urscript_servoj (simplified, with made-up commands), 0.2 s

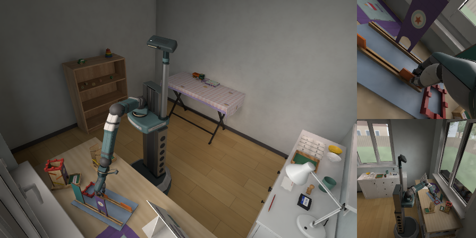R joints -30 65 88 -9 9, 595 333 49, -6 8 -100, 92 39 -2, 0, tips 15 39 125, 22 53 127, 4 55 125. Torso joints 704. Base. Camera 831 1226 1284, -59 -58 -56, -74 67 8
servoj([-0.5240, 1.1372, 1.5349, -0.1602, 0.1549])
rq_move(255)
set_thumb([0.015, 0.039, 0.125])
set_index([0.022, 0.053, 0.127])
set_middle([0.004, 0.055, 0.125])
set_torso([0.704])
set_base([0.000, 0.000, 0.0000])

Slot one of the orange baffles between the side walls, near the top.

servoj([-0.5243, 1.1269, 1.5444, -0.1592, 0.1541])
set_thumb([0.017, 0.058, 0.118])
set_index([0.020, 0.040, 0.121])
set_middle([0.004, 0.050, 0.123])
